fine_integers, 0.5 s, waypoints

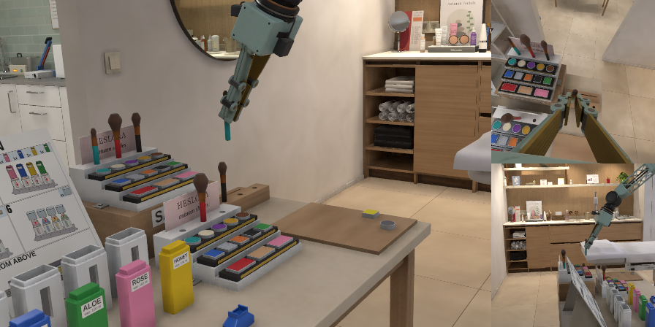R 889 -220 248, 51 1 -86, 4 -100 1, 10. Camera 93 798 455, 58 -77 -25, -81 -59 -5
88946,-21956,24835,30289,665,8224,1024

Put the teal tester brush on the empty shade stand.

83705,-5749,29706,30647,2857,8101,0
